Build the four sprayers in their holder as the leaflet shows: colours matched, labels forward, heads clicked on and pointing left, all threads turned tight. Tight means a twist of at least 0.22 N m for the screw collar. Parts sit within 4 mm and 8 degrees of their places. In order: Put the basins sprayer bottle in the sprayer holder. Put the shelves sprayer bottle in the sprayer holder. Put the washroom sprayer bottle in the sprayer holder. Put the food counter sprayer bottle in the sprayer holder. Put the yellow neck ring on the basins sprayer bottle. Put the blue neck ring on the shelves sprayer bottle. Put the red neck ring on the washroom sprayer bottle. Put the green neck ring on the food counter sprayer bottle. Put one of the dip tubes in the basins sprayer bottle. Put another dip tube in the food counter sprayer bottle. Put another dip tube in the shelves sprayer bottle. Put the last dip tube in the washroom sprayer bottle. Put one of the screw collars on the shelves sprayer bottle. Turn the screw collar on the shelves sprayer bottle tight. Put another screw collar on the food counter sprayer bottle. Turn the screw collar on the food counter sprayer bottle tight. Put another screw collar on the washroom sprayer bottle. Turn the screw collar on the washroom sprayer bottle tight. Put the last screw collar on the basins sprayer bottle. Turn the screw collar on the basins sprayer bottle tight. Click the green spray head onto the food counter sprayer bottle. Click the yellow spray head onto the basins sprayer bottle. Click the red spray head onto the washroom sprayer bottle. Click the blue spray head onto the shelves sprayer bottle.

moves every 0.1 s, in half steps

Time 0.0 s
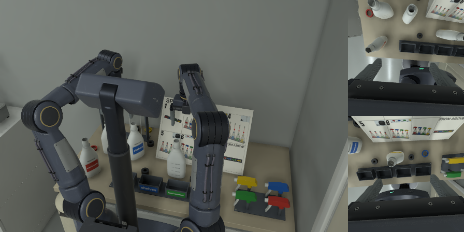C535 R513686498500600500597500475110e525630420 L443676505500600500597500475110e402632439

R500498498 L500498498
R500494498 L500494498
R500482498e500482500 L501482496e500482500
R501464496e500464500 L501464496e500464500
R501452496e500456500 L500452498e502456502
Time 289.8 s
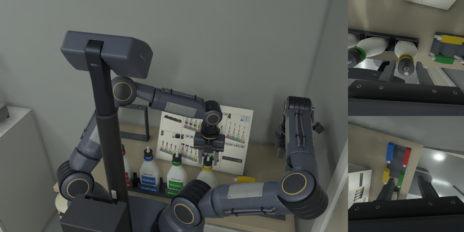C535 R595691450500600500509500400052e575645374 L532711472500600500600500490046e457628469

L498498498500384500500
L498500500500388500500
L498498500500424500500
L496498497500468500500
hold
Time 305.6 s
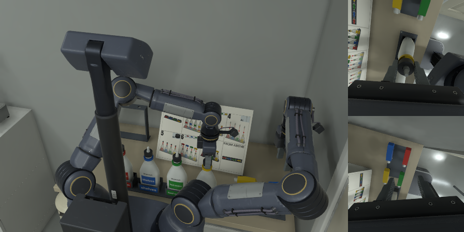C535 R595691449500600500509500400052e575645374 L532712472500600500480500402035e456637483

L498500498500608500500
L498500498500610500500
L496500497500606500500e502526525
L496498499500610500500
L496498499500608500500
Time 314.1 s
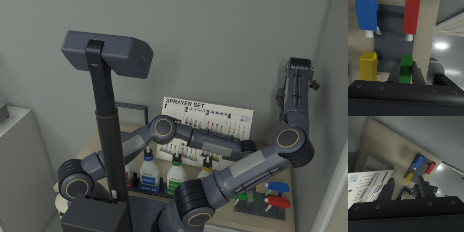C535 R605677487500600501533500406052e583644416 L575743456516599496476500403023e489668469

L498482498
L496466497
L490452497
L480444497
L456438498
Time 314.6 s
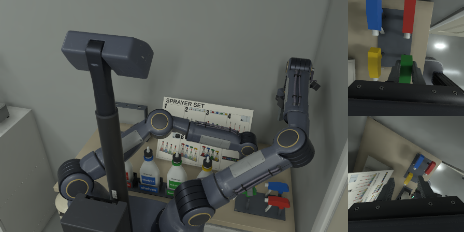C535 R605677487500600501533500406052e583644416 L572732455517598496476500403023e486662469

L430434496500498500500
L412432495500496500500
L406434496
L403436500500498502500e420438533
L402436506
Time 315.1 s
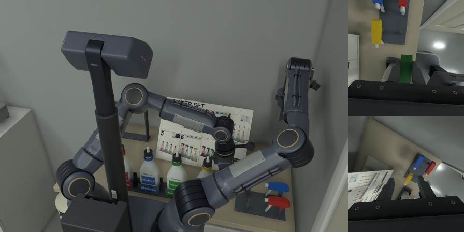C535 R605677487500600501533500406052e583644416 L548714455518598497478500402023e467641478

L399438513500498502500
L398442517
L396444523
L399450528
L404452534
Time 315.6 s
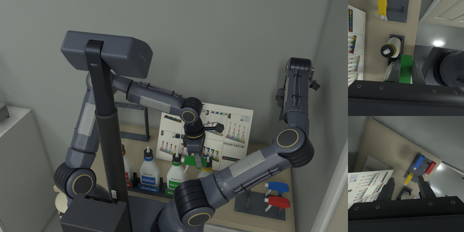C535 R604676487500600501533500406052e583644416 L521699461517598497479501402023e439627482

L414456538e406480504
L426462538e419488504
L438470535500502500500
L449480531500504500500
L458492526
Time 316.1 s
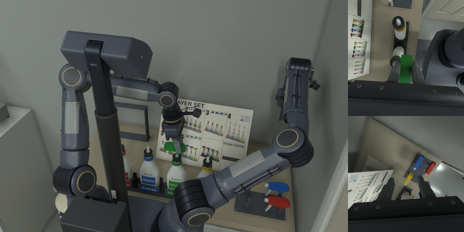C535 R604676487500600501533500406052e583644416 L504691471517598496477500403023e418623481

L473506516500502502500
L487514506
hold
L496502499
hold
hold
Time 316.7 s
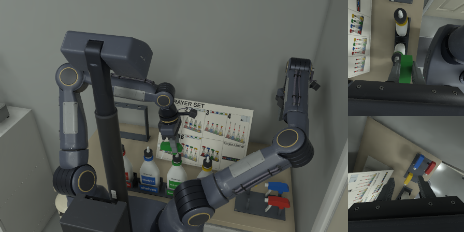C535 R604677487500600501533500406052e583644416 L502694473517599496476500403023e415623481

L502500510
L507502521502500502500
L507504523501500504500
L507504521503500505500
L504504515
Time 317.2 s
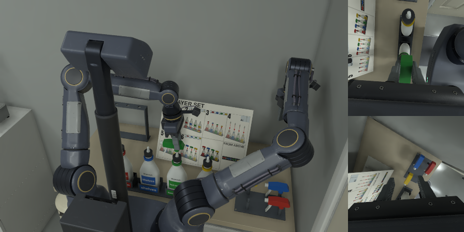C535 R605677487500600501533500406052e583644416 L504695478514599498476501403023e418625484

L501506508502500502500
L499506504
L498506500
L496508497
L496510497
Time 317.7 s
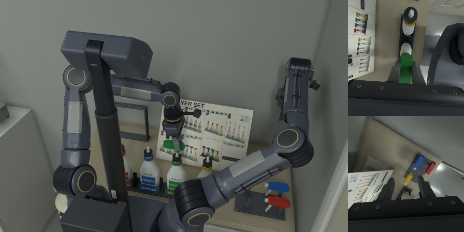C535 R604676487500600501533500406052e583644416 L504697479513599498476501403023e419625484

L498512500
L498512500
hold
hold
hold
L496510497
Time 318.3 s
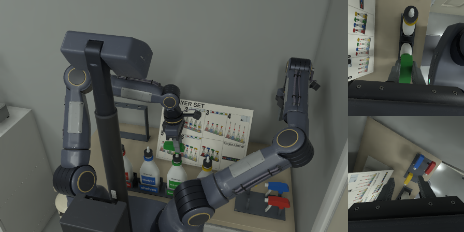C535 R604677487500600501533500406052e583644416 L504699479513599498476501403023e420626485

L496518497
L496522499
L496522499
L496526497
L498526498
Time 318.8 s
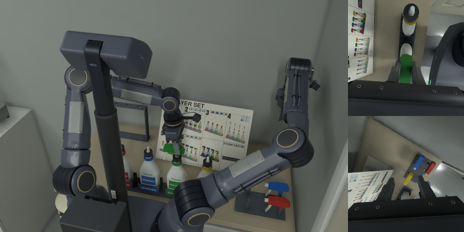C535 R604676487500600501533500406052e583644416 L504701479513599498476501403023e420626486

L496524499
R498498500 L496522499
L496512499
L496502497
L496500497
hold
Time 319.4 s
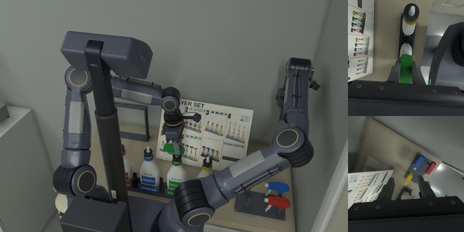C535 R605677488500600500533500406052e583644417 L504701479513599498476501403023e420626485

hold
hold
L498500500500500500523
hold
hold
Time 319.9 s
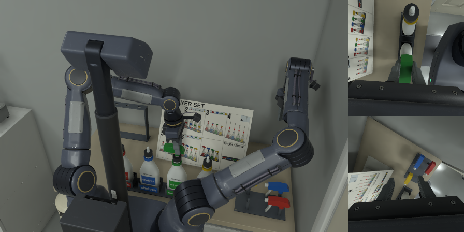C535 R605676487500600501533500406052e583644416 L504701479513599498476501403023e420626485

L496500497
hold
hold
L498498498
L498484498
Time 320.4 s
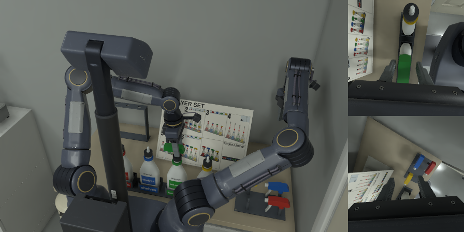C535 R604676487500600501533500406052e583644416 L504701479513599498476501403046e420626485

L498468500498500500500
L498450498e494496497
L498440498e495494493
L496448497
L496464497
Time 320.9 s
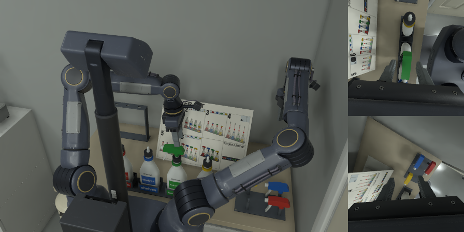C535 R604676487500600501533500406052e583644416 L504688479513599497476500403046e418624483

L498480500
hold
hold
L496500497
hold
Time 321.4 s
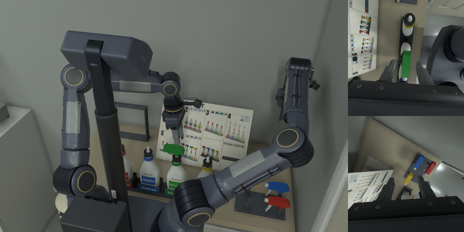C535 R604676487500600501533500406052e583644416 L504687479513599497476500403046e418624483

hold
hold
L496500497
hold
hold
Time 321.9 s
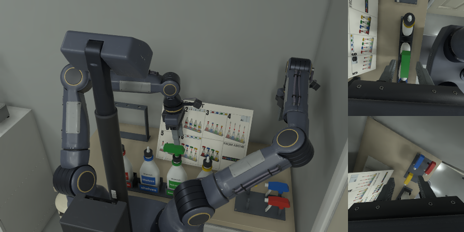C535 R604676487500600501533500406052e583644416 L504687479513599497476500403046e418624483

hold
hold
hold
B500504500
B500517500
B500532500
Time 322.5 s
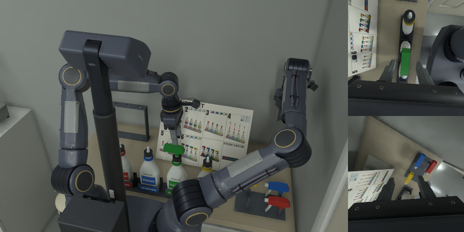C535 R601677488500600501533501405052e580644417 L500687479512599497476500403046e415624483

B500542500
B500544501
B500537501
B500521500
hold
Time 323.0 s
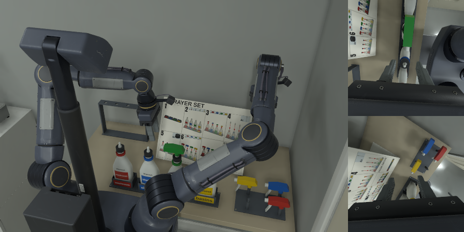C535 R581676493501600500533500406052e561644422 L481687485513599497476500403046e397624488

hold
hold
hold
hold
R495510493500504500494
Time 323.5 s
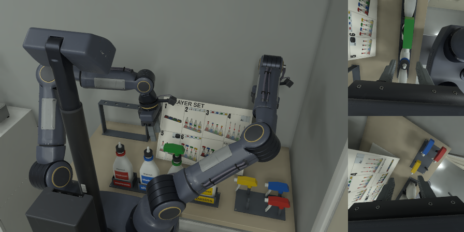C535 R583677493500600501533500405052e561644422 L482687484513599497477500403046e397624488

R496528487500510500500
R493546481500516500500
R489562476500522500500
R488582470500528500500
R487596466500532500500
